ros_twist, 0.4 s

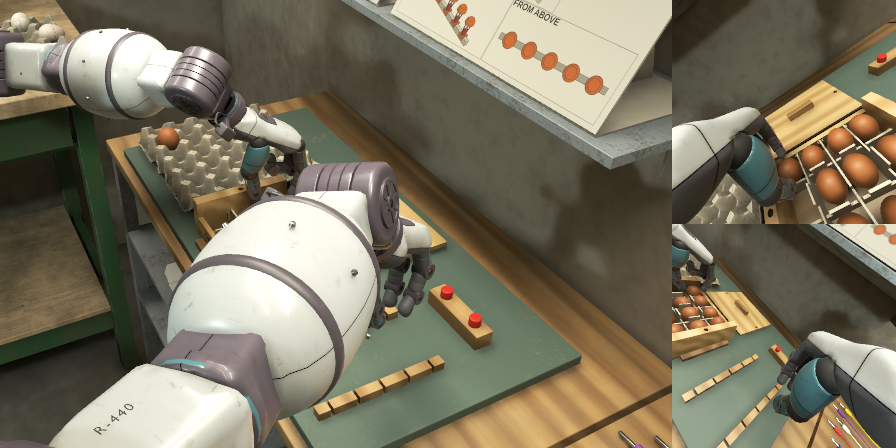R 718 -383 174, 0 0 -100, 96 29 0, 19, tips 21 38 153, 30 78 155, 6 77 155. L 800 29 85, 0 0 -100, -100 9 0, 24, tips 21 -27 153, 23 -88 155, 9 -55 83. Base. Camera 258 -919 801, 47 66 -58, 83 -56 2

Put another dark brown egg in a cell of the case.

right_twist: {linear: {x: 0.000, y: 0.000, z: 0.000}, angular: {x: 0.00, y: 0.00, z: 0.00}}
right_gripper: {position: 0.019}
right_thumb: {thumb_x: 0.000, thumb_y: 0.000, thumb_z: 0.000}
right_index: {index_x: 0.000, index_y: 0.000, index_z: 0.000}
right_middle: {middle_x: 0.000, middle_y: 0.000, middle_z: 0.000}
left_twist: {linear: {x: -0.006, y: 0.025, z: 0.086}, angular: {x: 0.00, y: 0.00, z: 0.00}}
left_gripper: {position: 0.025}
left_thumb: {thumb_x: 0.000, thumb_y: 0.000, thumb_z: 0.000}
left_index: {index_x: -0.003, index_y: -0.001, index_z: 0.000}
left_middle: {middle_x: 0.000, middle_y: 0.004, middle_z: 0.015}
cmd_vel: {linear: {x: 0.000, y: 0.000}, angular: {z: 0.000}}
